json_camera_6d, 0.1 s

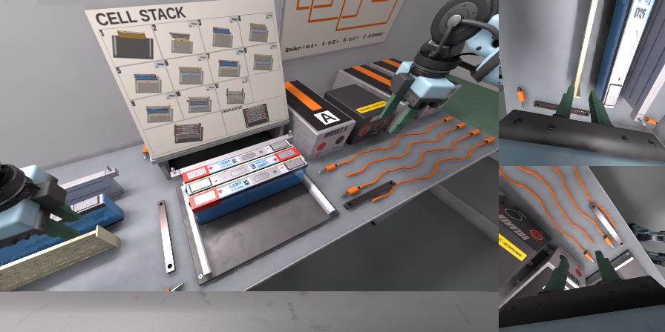R 362 -115 456, 0 64 77, -7 77 -63, 50. L -357 118 356, -1 63 78, -43 -70 56, 28. Base. Head 0 50. Camera 463, 0 -64 -77
{"right": {"position": [0.362, -0.115, 0.456], "rotation": [0.998, 0.053, -0.045, -0.069, 0.770, -0.634], "gripper": 0.050}, "left": {"position": [-0.357, 0.118, 0.356], "rotation": [-0.901, 0.334, -0.277, -0.434, -0.705, 0.561], "gripper": 0.028}, "base": [0.000, 0.000, 0.000], "head": [0.000, 0.873]}

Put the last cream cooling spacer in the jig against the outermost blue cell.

{"right": {"position": [0.362, -0.115, 0.456], "rotation": [0.998, 0.053, -0.045, -0.069, 0.770, -0.634], "gripper": 0.050}, "left": {"position": [-0.404, 0.143, 0.343], "rotation": [-0.899, 0.334, -0.284, -0.438, -0.694, 0.572], "gripper": 0.028}, "base": [0.000, 0.000, 0.000], "head": [0.000, 0.872]}
